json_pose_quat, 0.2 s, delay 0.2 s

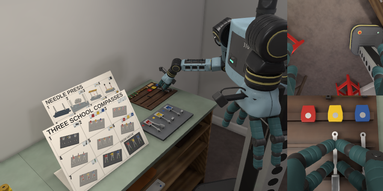R 294 -583 42, 32 -38 -87, -76 -65 0, 0, tips 18 -6 130, 19 7 130, -19 9 131, -19 -9 131. L 352 447 469, 0 0 -100, 0 -100 0, 112, tips 19 66 131, 19 -66 131, -19 -66 131, -19 66 131. Base. Camera 622 794 814, -12 -85 -51, -98 17 -5
{"right": {"position": [0.294, -0.583, 0.042], "rotation": [0.108, 0.877, -0.406, 0.234], "gripper": 0.000, "thumb": [0.018, -0.006, 0.130], "index": [0.019, 0.007, 0.130], "middle": [-0.019, 0.009, 0.131], "ring": [-0.019, -0.009, 0.131]}, "left": {"position": [0.352, 0.447, 0.469], "rotation": [0.001, 1.000, 0.000, -0.001], "gripper": 0.112, "thumb": [0.019, 0.066, 0.131], "index": [0.019, -0.066, 0.131], "middle": [-0.019, -0.066, 0.131], "ring": [-0.019, 0.066, 0.131]}, "base": [0.000, 0.000, 0.000]}

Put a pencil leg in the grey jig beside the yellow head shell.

{"right": {"position": [0.296, -0.572, 0.065], "thumb": [0.018, -0.003, 0.130], "index": [0.019, 0.004, 0.129], "middle": [-0.019, 0.004, 0.129], "ring": [-0.019, -0.004, 0.129]}, "left": {"position": [0.351, 0.447, 0.469]}}
